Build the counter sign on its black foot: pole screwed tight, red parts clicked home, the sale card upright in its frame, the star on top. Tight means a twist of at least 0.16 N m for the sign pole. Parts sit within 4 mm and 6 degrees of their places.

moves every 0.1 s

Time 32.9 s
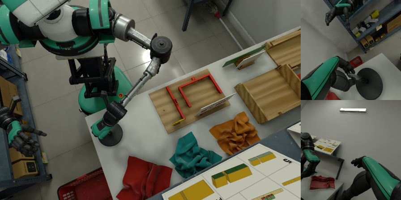C571 R386683269578552466531420448096t515488623i521606624m504606625r487607622l472604602e280672355 L445706284501600500591499542008t516465624i524441625m506443624r490458556l478458551e513659363

L500500500501553500500e477507469
L500501500501554500500
L500500501500554500500
L500500501500554500500e461499465
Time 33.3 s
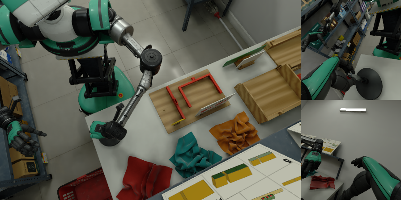C571 R386683269578552466531420448096t515488623i521606624m504606625r487607622l472604602e280672355 L445706283500600499597500476008t515465623i524441625m506443624r490458556l478458551e502661350

L500500501501551500500
L500500501501542499500
L501500502500530499500
L501500502500516499500
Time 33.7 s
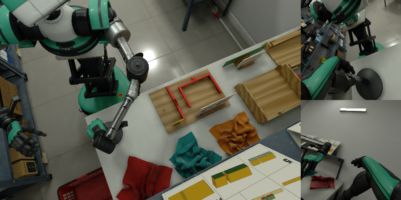C571 R385683269578552466531420448096t515488623i521606624m504606625r487607622l472604602e280672355 L444706284499600500564501423008t514465624i523442625m506443624r490458556l478458551e488660339

hold
hold
L500499501500500500500
hold
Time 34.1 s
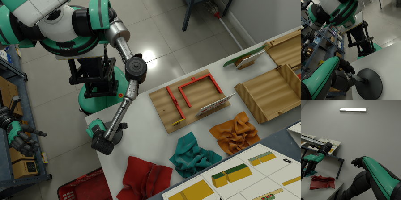C571 R386683269578552466531420448096t515488623i521606624m504606625r487607622l472604602e280672355 L444706284499600501562501421008t514466624i523442625m506443624r490458556l478458551e486660338

hold
hold
hold
L500499501500500500500
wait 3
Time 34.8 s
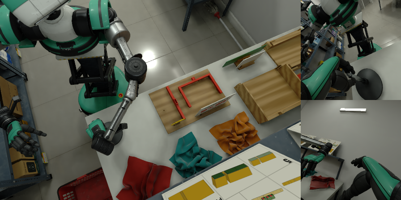C571 R386683269578552466531420448096t515488623i521606624m504606625r487607622l472604602e280672355 L444706284499600501561502421008t514466624i523442625m506443624r490458556l478458551e486660338

L501500501499503499500t500494498i499503499
L501500501499504499500t500499500i500501500m500501500
L501500501500497499500t500501500i500499500m500499500
L501500501500487500500t500501500i500498500m500498500
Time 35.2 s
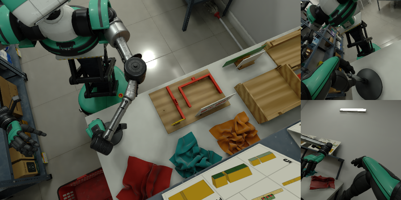C571 R385683269578552466531420448096t515488623i521606624m504606625r487607622l472604602e280672355 L444706284500600501562501422011t514467624i523441625m506442624r490458556l478458551e486660338

L501500501500479500500t500502500i500498500m500497500
L501500500499473500500t500502500i500497500m500497500
L501500500499463500500t500506500i500494500m500493500r500501502l500501501e532502522
L501499500499453500500t501505500i500494500m500492501r501503503l501502505
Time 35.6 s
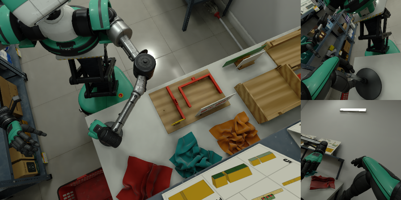C571 R386683269578552466531420448096t515488623i521606624m504606625r487607622l472604602e280672355 L445706284500600500586500448017t514470624i523438625m506438624r490458556l478458551e495662344

L500499500500448501500i500495500r500501506l500501503
L500499500499447502500m501497501r500501504l501502505e536497536
L500499500499447501500r500500503l501501504
L500498500499447501500r500500502
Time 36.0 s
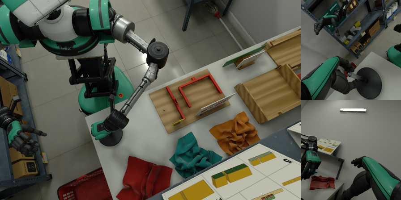C571 R386683269578552466531420448096t515488623i521606624m504606625r487607622l472604602e280671355 L445706283501600501596498529026t515474624i523433625m506432625r490460562l479461557e509661358

L499498501499448502500r500500502l500500502
L499498500498450502500r500500502l500500502
L500498500498452501500r500500502
L499498500499453501500r500500502e502490503
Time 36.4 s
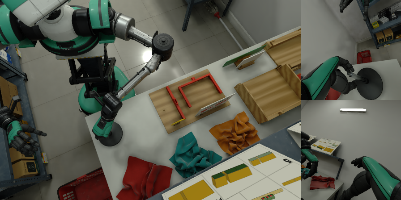C571 R386683269578552466531420448096t515488623i521606624m504606625r487607622l472604602e280672355 L445706284500600500554500584026t515474624i523433625m507432625r490460565l479461560e515658367

L499498501499451501500
L499499500499449500500
L500498500499448500500
L499499500499448500500t500501500i500499500
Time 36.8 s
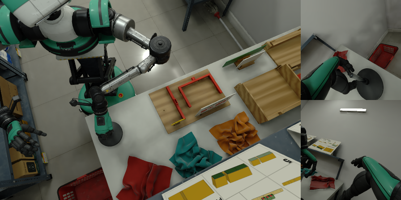C571 R386682269578552466531420448096t515488623i521606624m504606625r487607622l472604602e280672355 L445706284499600500484500599026t515474624i523433625m507432625r490460566l479461560e512656362

L499499500500447500500t500495500i500504500m500506500e472496465
L499499500500447499500t500490500i500510500m500511500
L499499500500454499500t500497499i500500501m500501499l500500499
L499500501500464499500t501494498i500501499m499502498r500499498l500500498
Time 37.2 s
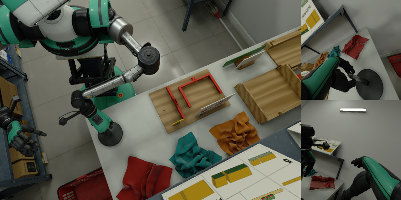C571 R385683269578552466531420448096t515488623i521606624m504606625r487607622l472604602e280672355 L445706284500600499425500566017t514469624i523437625m507438625r490460566l478461559e500656348

L500499500500478499500t502490497i499501499m499501498r500500497l501500497e483499486
L500499500501490500500m500504499r500500497
Li500503499r500500497l501499497
Lt502490497i500503499m500503499r500500497
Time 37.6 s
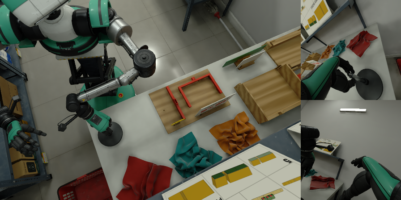C571 R385682269578552466531420448096t515488623i521606624m504606625r487607622l472604602e280672355 L445706284500600500416500555011t514467623i523440624m506441623r490460562l479460556e496656344

L501500499500507499500t502490498m500502500r500500497l500500498
L501500499500517499500t502490497r500500497l500500498
L501499499500531500500m500501500l500500498
L502500499500544500500t502490497i500503500m500502500r500499497l500499498
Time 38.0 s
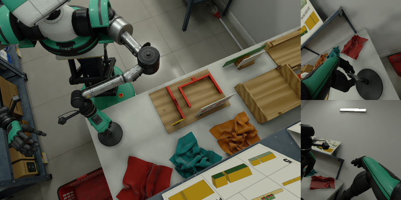C571 R385683269578552466530420448096t515488623i521606624m504606625r487607622l472604602e280672355 L445706284500600500437500578009t515466623i523440624m506443623r490460559l479460553e500656348

L502500499500551500500l500499498e533498535
L502500499500554500500t500490497m500501500
L502500499500555500500r500499499l500499499
L501500499500555500500t499489497i499504499m500501499l500499499
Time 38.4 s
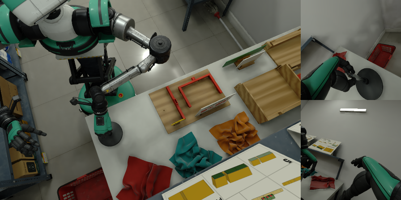C571 R386683269578552466531420448096t515488623i521606624m504606625r487607622l472604602e280671355 L445706284501600501509499600009t516465623i524440625m506443624r490459557l478459552e512656362

L501500499500553500500t498490497m500502499r499499499
L501500499499551501500i499505498r499499499
L501500499499550501500i499506498e500502500
L500500499500549501500r500499499
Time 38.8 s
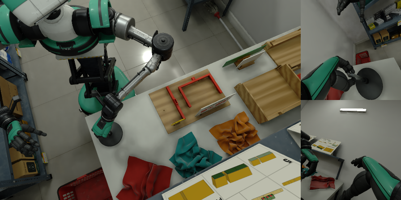C571 R386683269578552466531420448096t515488623i521606624m504606625r487607622l472604602e280671355 L445706284501600500572499569008t515464623i523440625m506443623r490458556l478458551e515657366

L500500499500550500500
L500501500500552500500
L500501500500553501500
L499501501501554501500e470505465
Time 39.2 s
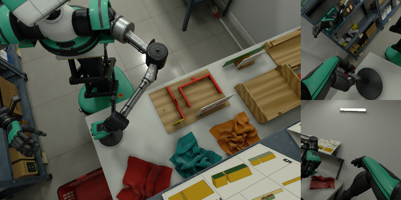C571 R386683269578552466531420448096t515488623i521606624m504606625r487607622l472604602e280672355 L445706283500600499599500513008t515464623i523439625m506442624r490457556l478458551e509661357

L499501501501554500500
L500500501500554499500
L500500502500551500500
L500500502501542500500e465495476
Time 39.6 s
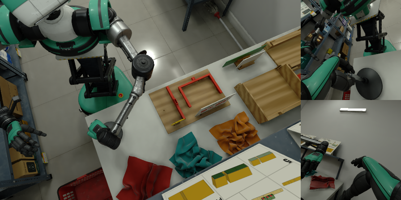C571 R385683269578552466531420448096t515488623i521606624m504606625r487607622l472604602e280672355 L444706283499600499576501435008t514464623i523440625m506442624r490457556l478458551e493661343

L500500502501529499500
L500500502500515499500
L501500502
hold
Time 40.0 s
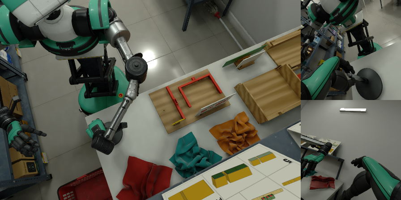C571 R385683269578552466531420448096t515488623i521606624m504606625r487607622l472604602e280672355 L444706283499600500563500422008t513465623i523441624m506443624r490457556l478458551e487660339

hold
L500499501500500500500
hold
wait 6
L501500501500504500500t500492498i500504499
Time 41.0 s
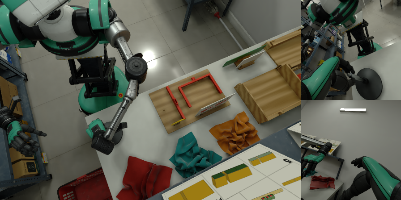C571 R386683269578552466531420448096t515488623i521606624m504606625r487607622l472604602e280671355 L444706283499600500562500422008t513465623i523441625m506443624r490457556l478458551e487660338

L501500502500506500500t500497499i500502499m500501499
L501500502500498499500t500501500i500499500m500499500
L501500501500487499500t500501500
L501500500500479500500t500501500i500497500m500498500
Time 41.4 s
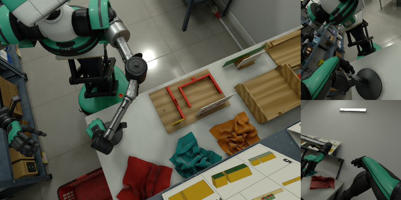C571 R385683269578552466531420448096t515488623i521606624m504606625r487607622l472604602e280671355 L444706284500600500562500422011t513467624i523441624m506442624r490457556l478458551e487660339

L501500501500473501500t501502500i500497500m500497500
L501500500500463501500t501504500i500495500m500495500r500500501e532502522
L501500500500453501500t501505500i500495501m500492501r500501502l500500503
L500499500499448501500t501505501i500496501r500502506l501502505
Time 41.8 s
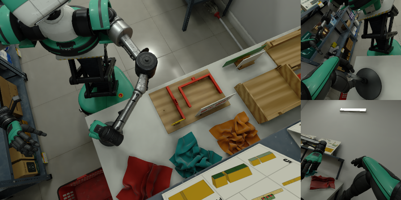C571 R386683269578552466531420448096t515488623i521606624m504606625r487607622l472604602e280672355 L445706284501600500593500464020t514470624i523435625m506436624r490458556l478458551e499661347

L500498500499447501500i500497501r500501504l501503505e537497538
L500498500499447501500m500499501r500501506l501502505
L500498500499447501500t501501500r500501505l500500503
L499498500499449502500l500500502
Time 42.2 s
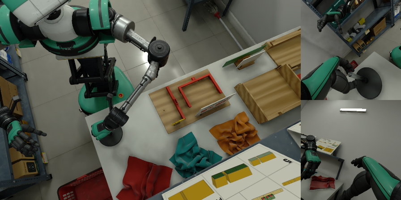C571 R386682269578552466531420448096t515488623i521606624m504606625r487607622l472604602e280672355 L445706283501600501596499529026t514474625i523433626m506432625r490459563l479461557e512660361

L499498500498450502500r500500502l500500502e514489522
L499498501498452501500r500500501
L499498501499452501500
L499499501499451501500
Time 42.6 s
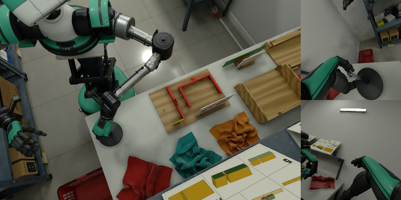C571 R386683269578552466531420448096t515488623i521606624m504606625r487607622l472604602e280671355 L445706284500600501547499588027t515474624i523433626m506432625r490460566l478461560e515656367

L499499500499449501500
L499499499499448500500e485495476
L499499499500447500500i500501500
L499499500500447500500t500494500i500506500m500506500
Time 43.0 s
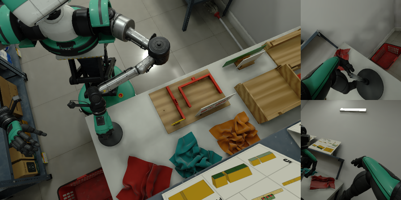C571 R386683269578552466531420448096t515488623i521606624m504606625r487607622l472604602e280672355 L445706284500600500475500597027t515474624i523433626m506432625r490460566l478461560e510655358

L499499501500448500500t500490500m500510500e468497465
L499499501500454499500t500495500i500506500m500505500
L499499501500464499500t500501500i500506500m500505500
L499500500500478499500t501496498i500502499m500500499
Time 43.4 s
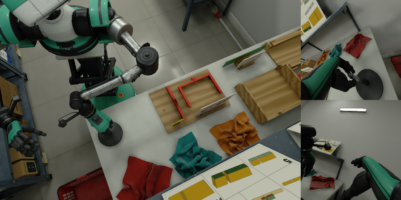C571 R386683269578552466531420448096t515488623i521606624m504606625r487607622l472604602e280672355 L445706284500600499422500562015t514470625i523440626m506440625r490460566l478461560e498655346

L500500500501490499500t501492497i500503498m500503498r500499498l501500498
Lt502487496i499503498m500504497r500500497l501500497
L500499500500500500500t502487497r500500497
L501499500500507500500m500502499r500500497l501500497
